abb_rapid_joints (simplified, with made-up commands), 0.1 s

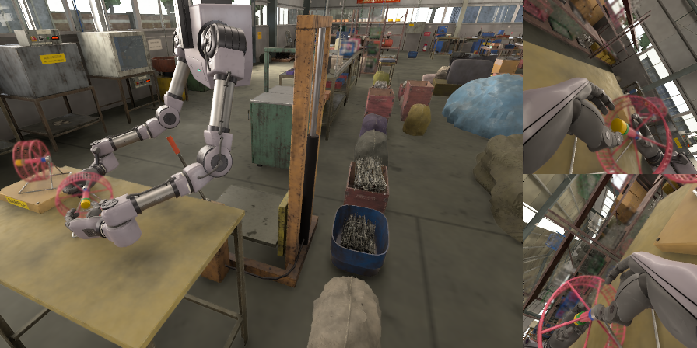R joints 20 -5 58 88 -53 -5, 568 25 103, -4 100 -1, 99 4 -13, 27, tips 15 17 124, 23 75 125, 5 44 74, -11 40 66, -27 38 59. L joints 12 16 69 101 -57 7, 539 171 104, 4 -100 -1, -97 -4 24, 43, tips 15 -18 124, 23 -76 126, 5 -76 125, -11 -40 63, -27 -38 57. Torso joints 595. Base. Camera 343 1063 625, -39 -78 -49, -89 45 -1
T_ROB_R: MoveAbsJ [20.4,-5.0,58.0,87.8,-52.7,-4.9], v10, fine, tool0;
T_ROB_R: g_MoveTo 27.2;
T_ROB_R: Set_thumb [14.8,17.3,124.1];
T_ROB_R: Set_index [23.1,75.4,125.2];
T_ROB_R: Set_middle [5.0,43.5,74.5];
T_ROB_R: Set_ring [-11.3,39.9,66.3];
T_ROB_R: Set_little [-27.0,37.5,59.3];
T_ROB_L: MoveAbsJ [11.8,16.1,69.3,101.1,-56.6,6.7], v10, fine, tool0;
T_ROB_L: g_MoveTo 43.2;
T_ROB_L: Set_thumb [14.8,-18.0,124.2];
T_ROB_L: Set_index [23.1,-76.1,125.7];
T_ROB_L: Set_middle [5.0,-76.2,125.4];
T_ROB_L: Set_ring [-11.4,-40.2,62.7];
T_ROB_L: Set_little [-27.2,-38.1,56.5];
Set_torso [595.2];
Set_base [0.0,0.0,0.0];

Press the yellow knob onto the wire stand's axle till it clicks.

T_ROB_R: MoveAbsJ [20.2,-5.0,58.1,87.8,-52.7,-4.9], v10, fine, tool0;
T_ROB_R: g_MoveTo 27.5;
T_ROB_R: Set_thumb [14.6,17.1,124.2];
T_ROB_R: Set_index [22.9,75.2,125.3];
T_ROB_R: Set_middle [5.0,43.5,73.8];
T_ROB_R: Set_ring [-11.3,39.9,66.4];
T_ROB_R: Set_little [-27.0,37.6,59.2];
T_ROB_L: MoveAbsJ [17.0,15.5,60.6,102.1,-58.5,2.7], v400, fine, tool0;
T_ROB_L: g_MoveTo 44.2;
T_ROB_L: Set_thumb [14.8,-17.1,124.2];
T_ROB_L: Set_index [23.2,-76.7,125.7];
T_ROB_L: Set_middle [5.0,-76.9,125.3];
T_ROB_L: Set_ring [-11.4,-40.2,65.4];
T_ROB_L: Set_little [-27.1,-38.1,58.0];
Set_base [0.0,-0.1,0.0];
